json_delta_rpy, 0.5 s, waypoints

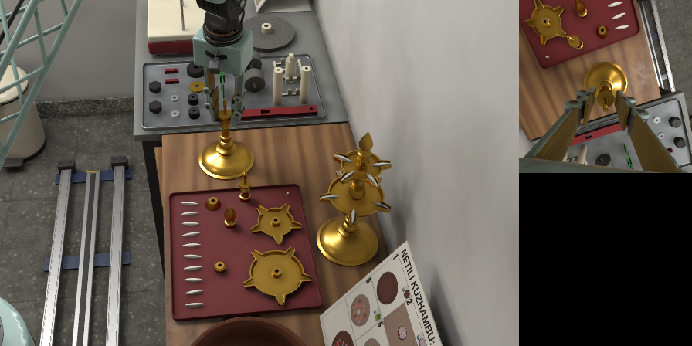R 665 -529 171, 0 0 -100, 46 89 0, 42. Camera -563 -461 1283, 67 -9 -74, -11 -99 2

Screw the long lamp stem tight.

{"arm": {"position": {"x": 0.1, "y": 0.1, "z": -0.3}, "rotation": {"roll": 0.0, "pitch": 0.0, "yaw": 21.4}}}
